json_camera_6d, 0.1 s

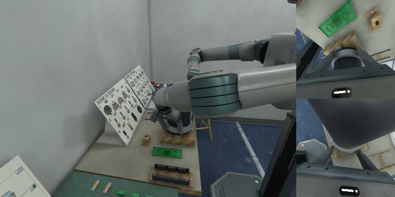R 220 115 968, -21 97 10, -81 -23 54, 96. L 132 169 859, 30 69 66, -81 -19 56, 96. Base. Camera 601, -4 -91 -41
{"right": {"position": [0.220, 0.115, 0.968], "rotation": [-0.552, -0.035, -0.833, -0.808, -0.227, 0.544], "gripper": 0.096}, "left": {"position": [0.132, 0.169, 0.859], "rotation": [-0.510, 0.702, -0.498, -0.808, -0.191, 0.557], "gripper": 0.096}, "base": [0.000, 0.000, 0.000]}

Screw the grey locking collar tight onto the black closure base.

{"right": {"position": [0.236, 0.126, 0.945], "rotation": [-0.779, -0.149, -0.609, -0.542, -0.327, 0.774], "gripper": 0.094}, "left": {"position": [0.119, 0.156, 0.883], "rotation": [-0.747, 0.619, -0.243, -0.530, -0.334, 0.779], "gripper": 0.094}, "base": [0.000, 0.000, 0.000]}
